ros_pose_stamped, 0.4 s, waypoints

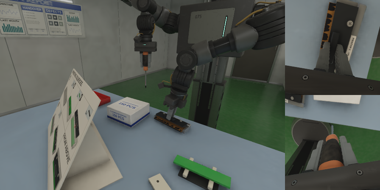R 386 -235 257, 0 0 -100, 34 -94 -1, 29. L 470 -26 48, -4 -22 -98, -99 17 0, 12. Base. Camera 1035 232 392, -75 -56 -36, -60 80 0
right_pose: {position: {x: 0.3859, y: -0.2350, z: 0.2566}, orientation: {x: -0.985, y: -0.174, z: 0.001, w: 0.002}}
right_gripper: {position: 0.0289}
left_pose: {position: {x: 0.4704, y: -0.0259, z: 0.0480}, orientation: {x: 0.641, y: -0.759, z: 0.073, w: 0.084}}
left_gripper: {position: 0.0123}
base: {forward: 0.0000, left: 0.0000, turn_left: 0.000}

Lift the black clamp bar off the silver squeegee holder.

right_pose: {position: {x: 0.3852, y: -0.2350, z: 0.2572}, orientation: {x: -0.985, y: -0.174, z: 0.001, w: 0.002}}
right_gripper: {position: 0.0003}
left_pose: {position: {x: 0.4704, y: -0.0259, z: 0.0608}, orientation: {x: 0.638, y: -0.762, z: 0.072, w: 0.085}}
left_gripper: {position: 0.0000}
